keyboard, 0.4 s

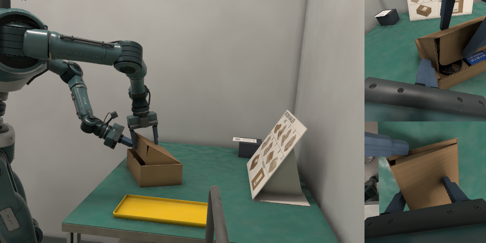R -122 373 1442, 18 98 7, 93 -19 33, 75. L -170 401 1510, 92 39 3, -12 34 -93, 0. Base. Camera 1251, 1 19 98, 100 -6 0

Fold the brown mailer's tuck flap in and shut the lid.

R> a20 f6 s7 j1 z24
